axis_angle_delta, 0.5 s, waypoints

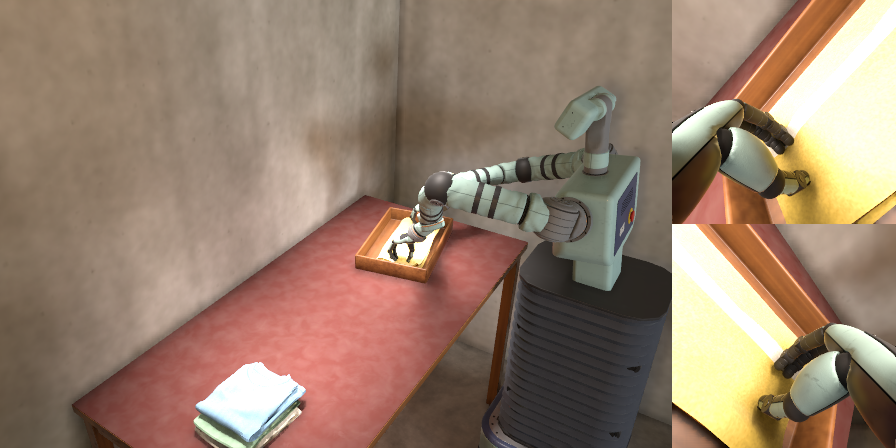R 603 -61 42, -2 -1 -100, 97 22 -2, 30, tips 12 18 104, 18 60 105, 3 60 105. L 562 156 31, -1 0 -100, -98 -18 1, 30, tips 13 -18 104, 18 -61 105, 3 -61 105. Base. Camera -267 1670 1151, 51 -70 -50, -81 -58 -2

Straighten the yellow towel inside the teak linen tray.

right position: 0.3 0.0 1.2; rotation: 0.34 0.83 -0.44 0.7; thumb: 0.0 0.0 0.0; index: 0.0 0.1 0.0
left position: 0.0 0.1 -0.1; rotation: 0.41 0.85 0.33 0.1; gripper: 3.1; thumb: 0.0 0.1 0.0; index: 0.0 0.0 -0.1; middle: 0.1 -0.2 0.1
